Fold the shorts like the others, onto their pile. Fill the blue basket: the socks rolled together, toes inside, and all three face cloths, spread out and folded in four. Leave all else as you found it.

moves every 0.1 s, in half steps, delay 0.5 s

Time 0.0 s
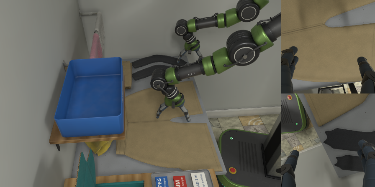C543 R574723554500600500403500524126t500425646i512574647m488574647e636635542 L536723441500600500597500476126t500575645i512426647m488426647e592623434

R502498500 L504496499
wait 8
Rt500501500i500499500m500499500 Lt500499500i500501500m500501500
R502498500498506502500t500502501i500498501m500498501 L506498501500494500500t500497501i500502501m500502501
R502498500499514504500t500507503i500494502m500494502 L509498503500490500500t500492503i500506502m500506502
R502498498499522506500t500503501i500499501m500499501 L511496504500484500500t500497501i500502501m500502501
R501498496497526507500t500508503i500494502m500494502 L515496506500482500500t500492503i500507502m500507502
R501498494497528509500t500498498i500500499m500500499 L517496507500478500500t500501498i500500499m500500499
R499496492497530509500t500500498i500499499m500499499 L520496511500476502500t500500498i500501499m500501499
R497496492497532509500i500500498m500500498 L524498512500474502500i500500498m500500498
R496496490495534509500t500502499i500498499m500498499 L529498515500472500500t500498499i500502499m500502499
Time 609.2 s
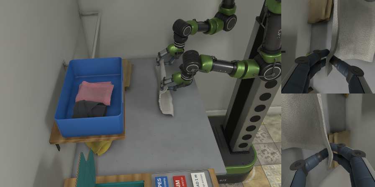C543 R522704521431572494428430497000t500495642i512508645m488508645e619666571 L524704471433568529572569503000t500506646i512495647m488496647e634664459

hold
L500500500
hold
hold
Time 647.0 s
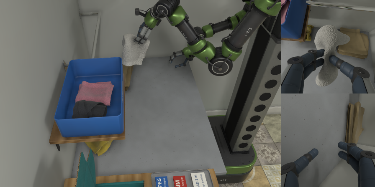C543 R550731562423564497436423497043t500470646i512530647m488530647e662652577 L494644495445584498496500600007t500510642i512487646m488486646e583659466

L460424462
L459426460
L457426457500500498500
L447428445
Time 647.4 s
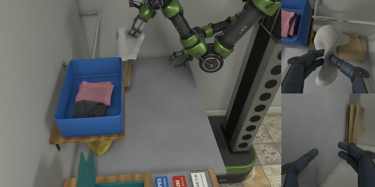C543 R550731562423564497436423497043t500470646i512530647m488530647e662652577 L488633491445583498495500600007t500510642i512487646m488486646e571653466

L436434430500500496500
L435454426500500496500
L443474427500500494500
L452490433500500492500
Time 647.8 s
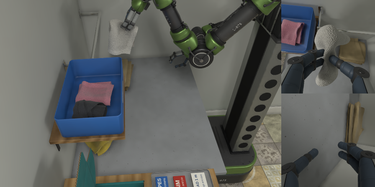C543 R550731562423564497436423497043t500470646i512530647m488530647e662652577 L481621485446584498495500600007t500510642i512487646m488486646e559644463

L456496437500500492500
L458500436500500492500
L458502434501500490500
L458504432501500490500
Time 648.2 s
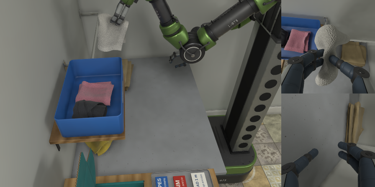C543 R550731562423564497436423497043t500470646i512530647m488530647e662652577 L471612475448585498496500600007t500510642i512487646m488486646e548635457

L458504430501500490500
L460506432499500486500
L462512434501500484500
L473526452501498484500
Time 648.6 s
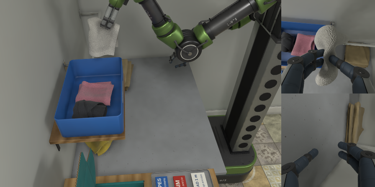C543 R550731562423564497436423497043t500470646i512530647m488530647e662652577 L464611464452588498496500600007t500510642i512487646m488486646e544629451

L486548469501498484500
L495572486499500486500
L500588494499500486500
L502586498499500488500
